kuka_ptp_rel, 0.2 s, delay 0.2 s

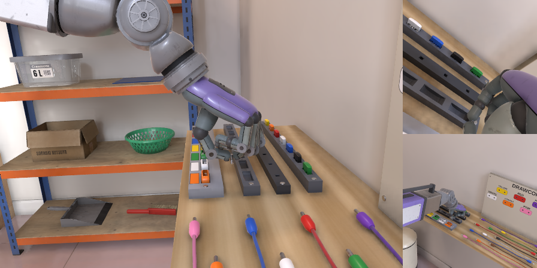R joints -17 75 94 -7 -40 12, 681 191 39, -3 0 -100, 99 15 -3, 0, tips 18 39 104, 20 56 103, 6 35 83, -9 31 75, -18 31 67. Torso joints 697. Base. Camera 740 -242 212, -22 94 -28, 98 21 -5

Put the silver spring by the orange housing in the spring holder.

PTP_REL {A1 -1.37, A2 -0.56, A3 26.7, A4 -1.27, A5 0.32, A6 2.14}
GRIP(0.4)
